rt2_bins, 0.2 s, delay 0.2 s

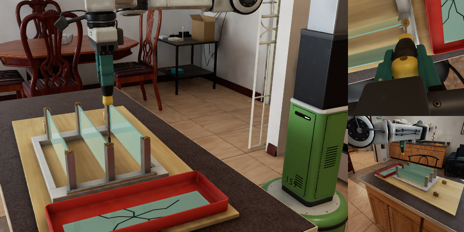R 870 238 308, -2 0 -100, 6 100 0, 31. Base. Camera 1110 1123 551, -40 -85 -35, -90 43 1

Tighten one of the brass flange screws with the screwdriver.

0 128 127 123 127 127 142 196 128 128 128
